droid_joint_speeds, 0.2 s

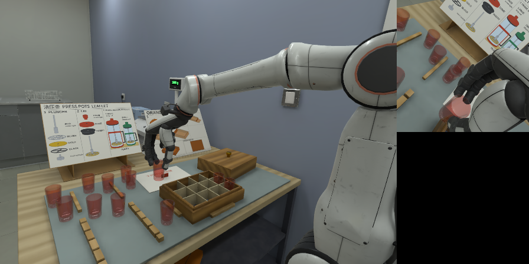R joints 0 -9 111 -3 48 -27, 582 43 1005, 0 0 -100, 99 17 0, 36, tips 22 38 176, 34 95 178, 9 94 178, -14 58 83, -31 59 75. Torso joints 370. Base. Camera 4 405 1278, 71 -66 -23, -67 -74 6

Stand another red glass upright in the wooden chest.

[0.68, 0.05, -0.07, 0.83, 0.41, -1.77, 0.85, 0.000, 0.000, 0.000, 0.000, 0.000, 0.000, 0.000, 0.000, 0.000, -0.001, 0.002, -0.007, -0.001, 0.002, -0.006, 0.000, 0.000, 0.000, 0.00]
